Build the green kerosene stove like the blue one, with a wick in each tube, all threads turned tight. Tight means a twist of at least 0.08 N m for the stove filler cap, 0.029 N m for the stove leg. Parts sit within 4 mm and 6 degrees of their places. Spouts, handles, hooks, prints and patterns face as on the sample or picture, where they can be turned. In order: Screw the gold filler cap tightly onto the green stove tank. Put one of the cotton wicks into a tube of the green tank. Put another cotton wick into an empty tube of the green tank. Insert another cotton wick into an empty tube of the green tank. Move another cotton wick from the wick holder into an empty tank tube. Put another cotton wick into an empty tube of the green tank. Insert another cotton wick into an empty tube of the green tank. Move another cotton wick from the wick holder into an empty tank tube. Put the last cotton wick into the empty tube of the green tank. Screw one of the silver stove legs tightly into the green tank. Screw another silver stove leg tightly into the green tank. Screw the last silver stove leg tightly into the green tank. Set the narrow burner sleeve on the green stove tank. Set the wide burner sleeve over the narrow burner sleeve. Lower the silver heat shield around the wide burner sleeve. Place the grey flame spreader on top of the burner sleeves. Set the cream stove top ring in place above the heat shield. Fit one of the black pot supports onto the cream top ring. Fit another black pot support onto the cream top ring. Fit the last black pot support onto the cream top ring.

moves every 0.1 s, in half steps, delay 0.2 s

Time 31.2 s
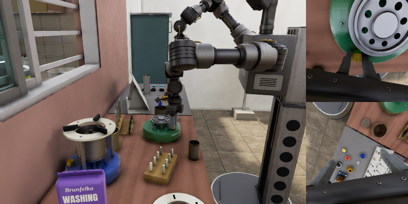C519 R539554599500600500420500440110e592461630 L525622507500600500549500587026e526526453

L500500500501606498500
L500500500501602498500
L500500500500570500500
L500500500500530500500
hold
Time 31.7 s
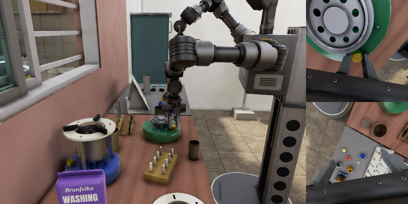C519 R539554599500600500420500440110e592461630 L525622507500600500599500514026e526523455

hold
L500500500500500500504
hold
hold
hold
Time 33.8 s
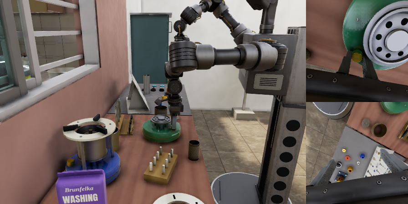C519 R539554599500600500420500440110e592461630 L525622507500600500498500600026e526527453

L500500500502604501500e501488504
L502500501502606501500
L500500500500606500500
L500500500500606500500
L500500500500604500500e499484508
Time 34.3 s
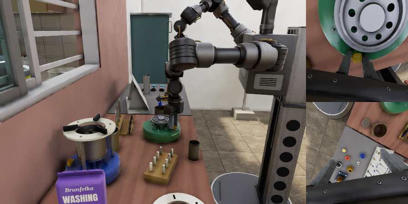C519 R539554599500600500420500440110e592461630 L525622507500600500571500570027e526525453

L500500500500572500500
L500500500500532500500
hold
hold
L500500500500500500504
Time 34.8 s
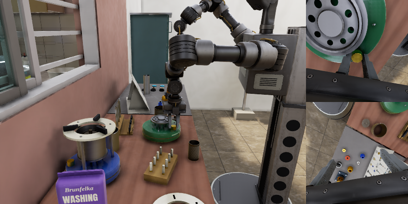C519 R539554599500600500420500440110e592461630 L525622507500600500600500508027e526522455

hold
hold
hold
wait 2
L500496500
L500488500
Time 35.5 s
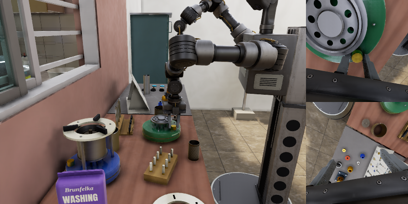C519 R539554599500600500420500440110e592461630 L525622507500600500600500508031e526522455

L500476500
L502462501
L501450498
L491456471500498500500
L477470439500496500483
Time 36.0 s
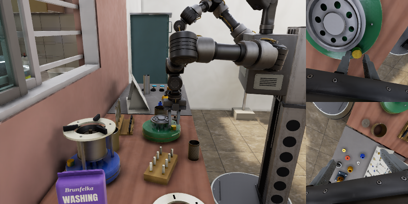C519 R539554599500600500420500440110e592461630 L525616507500600500600500508031e526519454

L467488412500494500500
L462500398500492500500
L461506393500492500500e538502416
L463508394500492500500e539502425
L463508396500494500500
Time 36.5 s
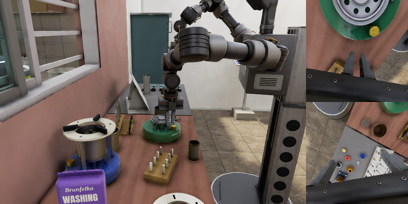C519 R539554598500600500420500440110e592461630 L518611488500600500599500513014e532516438

L463512396500494500500
L466518410500494500500
L473520427498494499500
L484520456
L493518478
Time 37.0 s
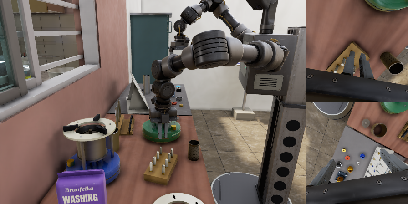C519 R539554598500600500420500440110e592461630 L508615462500600501598500518014e542518420

L498512493499500502500
hold
hold
L499500502
hold
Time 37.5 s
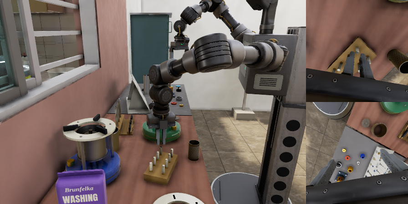C519 R539554599500600500420500440110e592461630 L507618458500600500598500519014e543520418

L501510503
L502524501
L502532501
L500532500e498528499
L500522500
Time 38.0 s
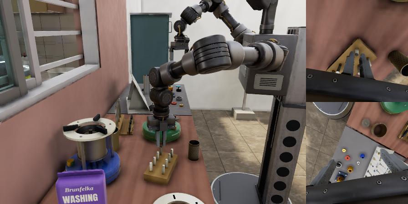C519 R539554599500600500420500440110e592461630 L507621458500600500598500519014e543522419

L503512499
hold
hold
L500500500500500500486
hold
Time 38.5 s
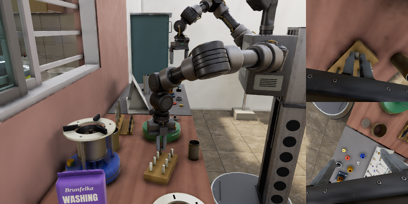C519 R539553599500600500420500440110e593461630 L507625458500600500598500519014e542526419

hold
hold
hold
L500490500
L500478500
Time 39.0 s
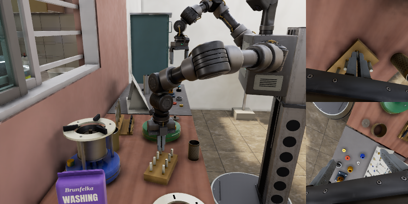C519 R539554599500600500420500440110e593461630 L507625458500600500598500519005e542526419

L499466502
L501456503
L502450524
L503452552500502500500
L504458578500504500500
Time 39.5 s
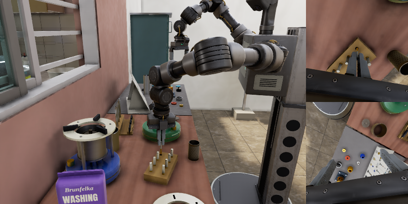C519 R539554598500600500420500440110e593461630 L507618458500600500598500520005e543523418

L505462593500504500500
L505466599500504500500
L506470598501504498500
L505470599501504498500e465472577
L505470599500506500500e469456589
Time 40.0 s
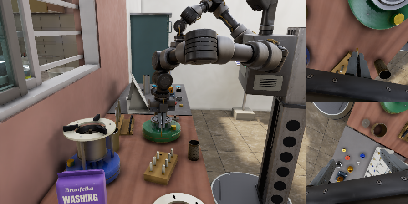C519 R539554599500600500420500440110e593461630 L508607480499600500599501516005e537517429

L505472599e474460586
L506476598500504500500e478474586
L504484584500504500500
L503494565
L502504541502502501500
